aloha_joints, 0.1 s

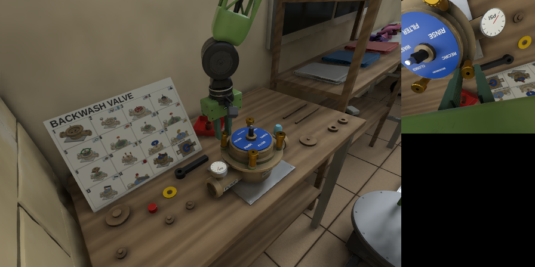R joints -3 57 100 0 24 -119, 888 37 139, 0 0 -100, 85 52 0, 26. Torso joints 861. Base. Camera 911 567 529, 7 -82 -57, -99 -1 -11
[-0.044, 0.987, 1.740, 0.002, 0.416, -2.075, 0.25, 0.861, 0.000, 0.000, 0.000]

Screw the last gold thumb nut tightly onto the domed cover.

[-0.044, 0.988, 1.741, 0.004, 0.414, -1.719, 0.19, 0.861, 0.000, 0.000, 0.000]
